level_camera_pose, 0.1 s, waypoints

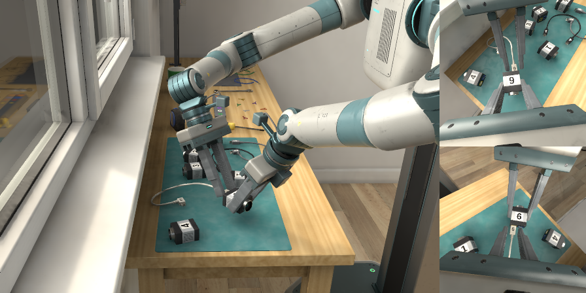R 29 547 941, 38 86 -34, -67 0 -75, 28. L 65 553 893, -38 86 34, 67 0 74, 44. Base. Camera 611, 1 42 91, 100 -3 0
R507637485538586466433500425028 L516638473462586534567500574044 B500500500

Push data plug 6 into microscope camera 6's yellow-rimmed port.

R504634488538586466433500425028 L516638473462586535567500574033 B501500500
